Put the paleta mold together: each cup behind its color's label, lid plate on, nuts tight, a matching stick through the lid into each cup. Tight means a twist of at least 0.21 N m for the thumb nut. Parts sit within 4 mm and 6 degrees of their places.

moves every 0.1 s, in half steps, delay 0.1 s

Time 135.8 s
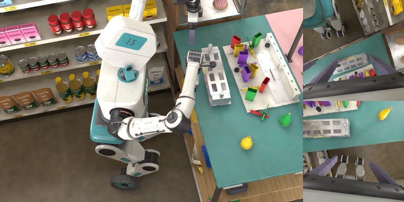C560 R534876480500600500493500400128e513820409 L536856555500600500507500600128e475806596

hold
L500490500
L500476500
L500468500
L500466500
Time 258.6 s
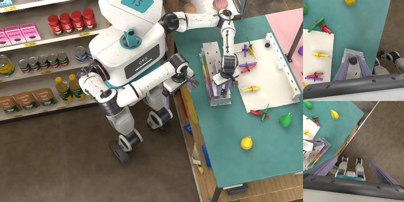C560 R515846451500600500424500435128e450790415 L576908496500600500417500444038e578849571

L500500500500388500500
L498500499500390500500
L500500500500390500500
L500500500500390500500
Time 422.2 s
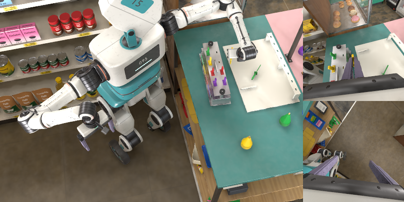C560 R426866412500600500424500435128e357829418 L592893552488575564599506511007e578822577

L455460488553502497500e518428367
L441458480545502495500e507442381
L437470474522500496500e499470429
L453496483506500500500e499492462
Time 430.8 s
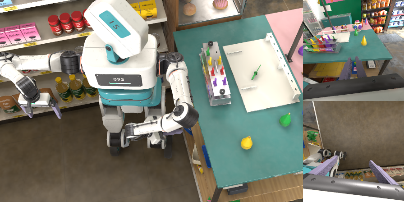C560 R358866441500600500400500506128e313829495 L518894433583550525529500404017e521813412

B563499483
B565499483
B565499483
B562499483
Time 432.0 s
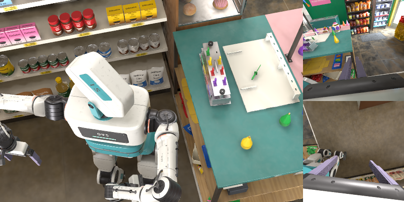C560 R344866387500600500402500518128e305829445 L502894361585550516518500402017e501813337

B490500514
B484499525
B478499535
R500500500 B473499543
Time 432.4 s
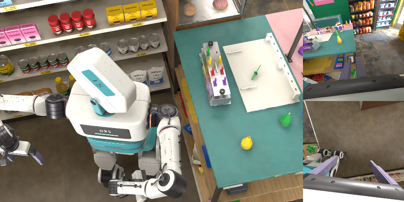C560 R347866387500600500401500512128e305829443 L506894370584550520523500403017e506813344

B468499551
R502498499 L501500502 B463498559
B459497566
L501498502 B455497571
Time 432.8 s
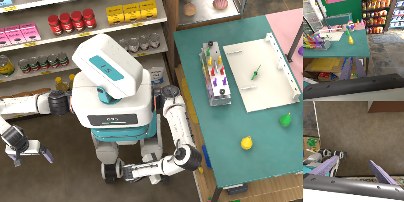C560 R358866387500600500400500495128e308828435 L518894397580550534539500408017e521813369

L501498502500498500500 B453497574
B452497576
B451496577
B451496577
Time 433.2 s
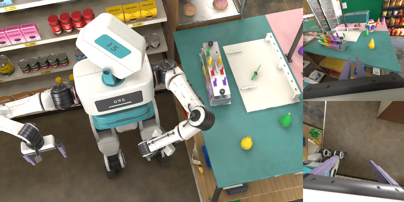C560 R373866390500600500404500472128e313828425 L527894436569550552560500420017e536813409

B452497576
B454497573
B457497569
B460497563
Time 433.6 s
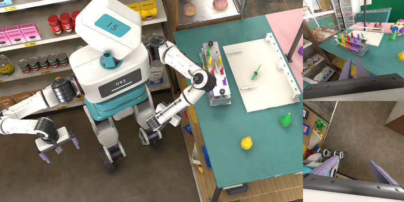C560 R387866396500600500413500451128e320828416 L526894477555550566577500436017e541813453

B464498556
B469499549
L500500498 B475499540
B481499531
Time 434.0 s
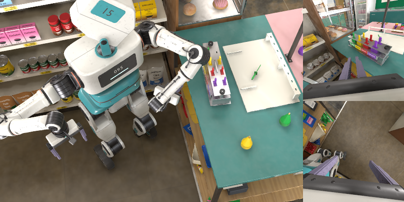C560 R396866402500600500422500437128e327828411 L519894505543550575586500450017e538813486

R499502498 B487500521
B493500511
R500500500 L501502496500502500500
hold
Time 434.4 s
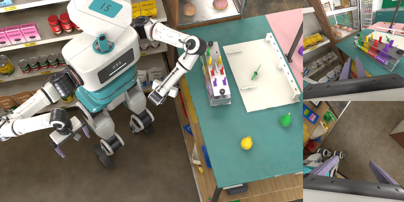C560 R398866405500600500426500433128e330828409 L516894514539550577589500454017e535813499

hold
L499500502
hold
hold
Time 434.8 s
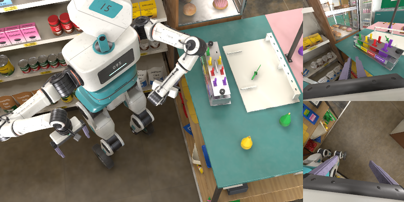C560 R398866405500600500426500433128e330828409 L516894513540550577589500454017e535813498

hold
L514488503500500500513
L530478504
L556476508497500501500
L582478513497502501500
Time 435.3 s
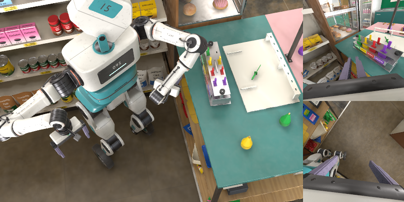C560 R398866404500600500426500433128e330828409 L519892514540550577589500454017e536811501

L601482515495502503500
L609486515494504504500
L611488516492504504500e523478584
L613490517492504504500e516480579
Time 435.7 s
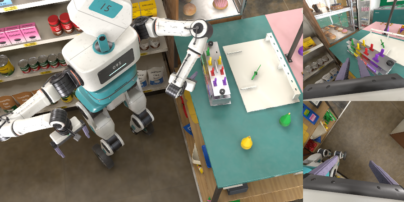C560 R398866405500600500426500433128e330828409 L540888517539554574588501453030e544806519

L615492515492506506500
L614494513490506505500
L613492515491506503500
L613492515492506504500e510516558
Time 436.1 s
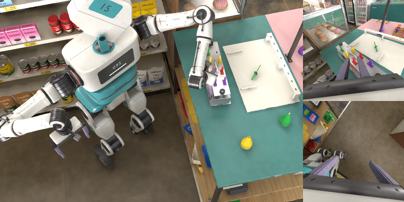C560 R398866405500600500426500433128e330829409 L565886521538561569587502451030e547804536

L616492514492506504500e511528550
L616496514491506503500e510536546
L613504515491506503500e509540535
L613512515491506503500e510544520
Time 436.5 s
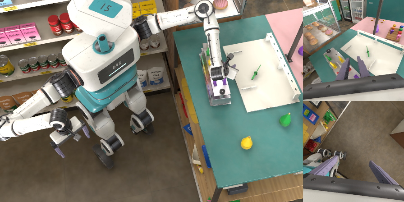C560 R398866405500600500426500433128e329828409 L590885524538567564585502448030e549809548

L609532515491506503500e509542505
L601552515491504503500e508550494
L583574511493504502500
L564592509496504501500
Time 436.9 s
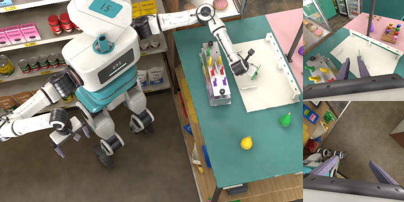C560 R398866405500600500426500433128e330829409 L613891528536573559584502446030e551819549

L542598506e504560474
L524594504
L513574504
L508548503
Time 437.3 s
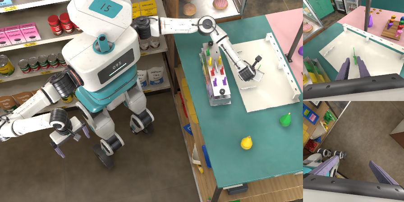C560 R398866405500600500426500433128e330828409 L623911531536574557584502445030e552832543

L504524501498502499500
hold
hold
hold
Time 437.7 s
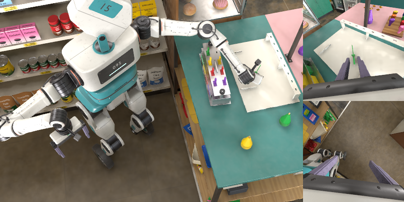C560 R398866405500600500426500433128e330828409 L624918531537574556583501444030e552835541

hold
L500512500
L503524503500502500500
L504532506
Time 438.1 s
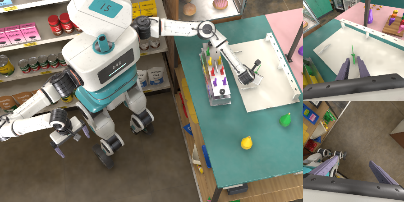C560 R398866405500600500426500433128e330828409 L624920531537574556583501444030e552836541

L508532509
L507532511
L506528508
L504524506
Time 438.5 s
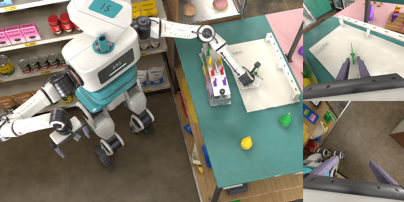C560 R398866405500600500426500433128e330828409 L626927534537574556583501444030e551840540

L504520506
hold
hold
L500500500
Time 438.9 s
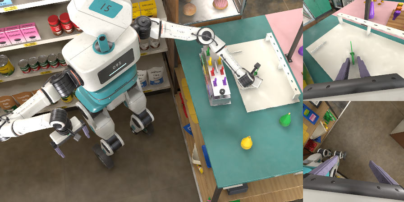C560 R398866405500600500426500433128e330828409 L627930534537574556582501443030e551843538

L499500502500500500470
hold
L500500500
hold
hold
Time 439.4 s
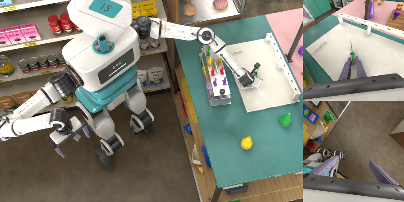C560 R398866405500600500426500433128e330828409 L627930535537574556582501443007e551843538

hold
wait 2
L500484500
L500464500
L497442503496498499500
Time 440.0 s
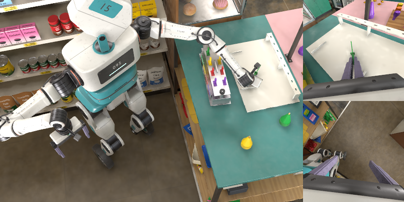C560 R398866404500600500426500433128e330828409 L627929534538574556582501443007e551842539

L494428504488498498500
L484428511470496496500e497438609
L471432518449492494500e478448649
L459444520434490495500e454474668
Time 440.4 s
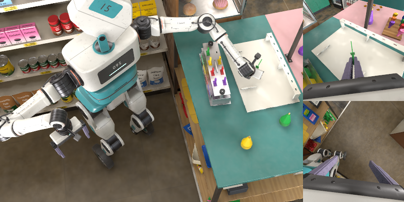C560 R398866404500600500426500433128e330828409 L625914535539579547583492445007e551831554

L456452519429488499500
L451460521427486503500
L448462523428486507500
L445464526429486512500
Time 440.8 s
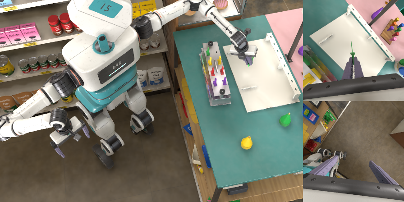C560 R398866405500600500426500433128e330828409 L615903540538592505587466464007e538830590

L444466528429486516500
L444466528430488521500e409552562
L442466529431490523500e420554545
L439468530432492528500e435548529
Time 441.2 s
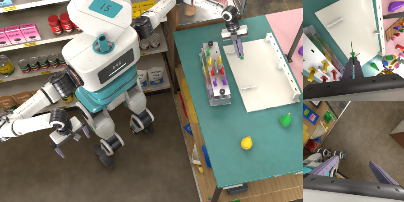C560 R398866404500600500426500433128e330828409 L603895546529587460593465493007e517839609

L438466534434494533500e448548516
L434464539438496534500
L427466547447500531500
L428476552468500521500
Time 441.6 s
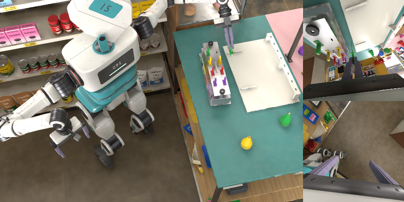C560 R398866405500600500426500433128e330829409 L589887554515562423599489511007e503850614

L435488548486500510500
L458506532
L480522516
L494520506
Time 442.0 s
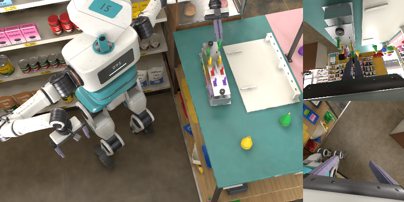C560 R398866405500600500426500433128e330829409 L575884564510550414599500512007e493854616

hold
hold
hold
hold
hold
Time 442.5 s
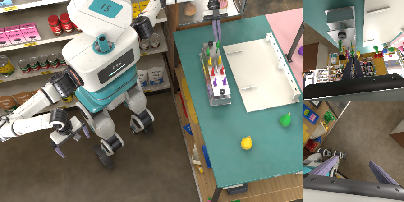C560 R398866405500600500426500433128e330829409 L574887564510550414599500511007e493854616

hold
L500490500498502499500
L500482500496502499500
L500488500496500499500
L498500499
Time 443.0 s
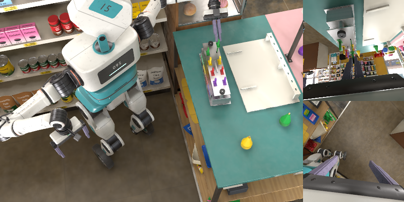C560 R398866405500600500426500433128e330829409 L574885564509549413599500511007e493854616

L498504499498500499500
L500502500
hold
hold
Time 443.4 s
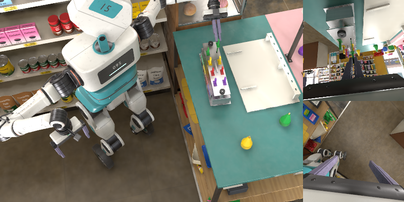C560 R398866405500600500426500433128e330829409 L574885564510548413599499511007e493855616

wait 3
L500508500
L501516498
L501524498
L500532500
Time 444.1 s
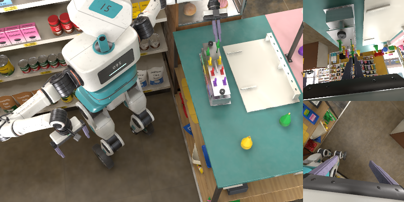C560 R398866405500600500426500433128e330829409 L574887564510548413599499511007e493855615

L500552500
L503564497
L502548501
L497534501
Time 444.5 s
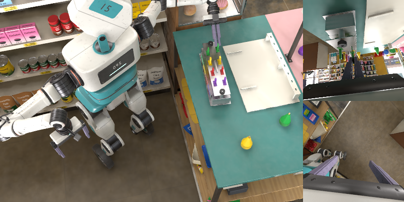C560 R399866405500600500426500433128e330829409 L574896564510547412599500511007e493858614

L498520499
hold
hold
hold
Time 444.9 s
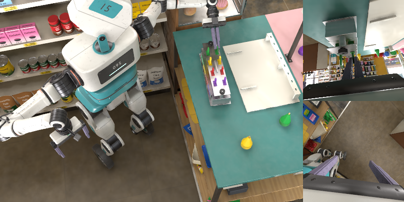C560 R398866405500600500426500433128e330829409 L574901564510548413599499511007e494860613

hold
L500500500500500500515
hold
hold
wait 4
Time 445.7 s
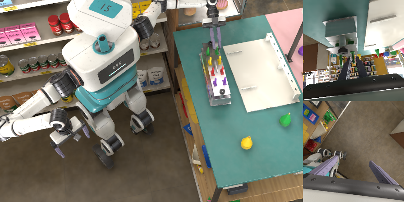C560 R398866405500600500426500433128e330829409 L574901564510548413599499511022e493860614

hold
L500484500
L499466502
L500446500
L505430497500502500500
